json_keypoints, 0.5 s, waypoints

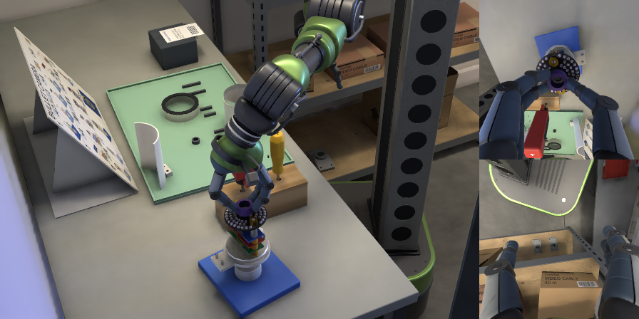R 116 -245 656, 6 15 -99, 91 40 12, 126, tips 0 -75 146, 12 74 147, -12 74 147. L 342 735 1062, -5 0 -100, 96 27 -4, 22, tips 0 19 145, 12 -21 146, -12 -20 146. Base. Camera 298 1639 1902, 4 -77 -63, -100 -1 -4
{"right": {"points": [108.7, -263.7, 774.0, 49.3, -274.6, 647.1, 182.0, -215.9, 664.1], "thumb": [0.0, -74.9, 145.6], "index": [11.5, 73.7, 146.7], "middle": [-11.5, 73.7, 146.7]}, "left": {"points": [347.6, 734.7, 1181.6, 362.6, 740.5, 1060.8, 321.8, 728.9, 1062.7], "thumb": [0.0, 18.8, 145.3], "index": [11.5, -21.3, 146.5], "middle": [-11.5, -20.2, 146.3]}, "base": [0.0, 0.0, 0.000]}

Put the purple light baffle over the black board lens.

{"right": {"points": [108.6, -263.7, 774.0, 49.3, -274.5, 647.1, 182.0, -215.8, 664.1], "index": [11.5, 73.6, 146.8], "middle": [-11.5, 73.6, 146.8]}, "left": {"points": [347.9, 734.6, 1173.2, 363.2, 740.5, 1052.4, 322.0, 728.8, 1054.2], "thumb": [0.0, 20.0, 145.5], "index": [11.5, -22.2, 146.5], "middle": [-11.5, -21.2, 146.4]}, "base": [0.1, 0.1, 0.000]}
